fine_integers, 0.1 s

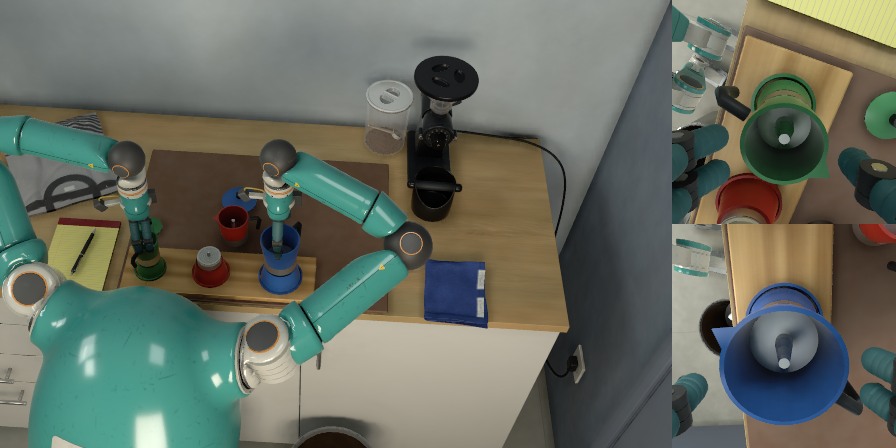R 390 -161 188, 1 0 -100, 98 21 1, 91, tips 0 -54 145, 12 53 147, -12 54 147. L 333 132 152, 0 1 -100, 89 46 0, 64, tips 0 41 146, 12 -40 147, -12 -40 147. Base. Camera -628 -481 1551, 61 12 -78, 24 -97 4
39043,-16132,18767,19707,24414,51,9061,0,-5434,14506,1152,5320,14651,-1152,5354,14655,33291,13245,15197,-16283,-26797,-44,6442,0,4126,14588,1151,-4044,14678,-1151,-4009,14663,0,0,0

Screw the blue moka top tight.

39042,-16129,17667,13219,28464,65,9027,0,-5411,14510,1151,5286,14653,-1151,5394,14648,33288,13243,14097,-9054,-30016,-19,6450,0,4182,14572,1151,-4032,14686,-1151,-3998,14671,6,3,3
